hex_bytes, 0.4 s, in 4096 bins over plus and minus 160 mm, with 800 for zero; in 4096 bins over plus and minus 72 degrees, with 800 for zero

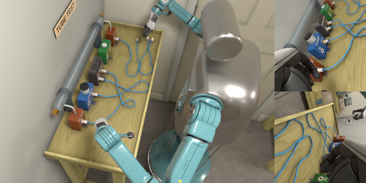R 85 968 1120, -53 84 9, -15 1 -99, 15, tips 17 26 106, 17 68 108, 6 43 74. L -91 932 433, 0 100 0, 44 0 -90, 15, tips 17 -26 107, 17 -69 107, 6 -43 74. Base. Camera 1108, 4 81 58, 100 -5 0

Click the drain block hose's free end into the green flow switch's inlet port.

7C773D88B8A97F490AD76800800800800800800800800800800800800800800800D6E800800800800800800800800800800800800
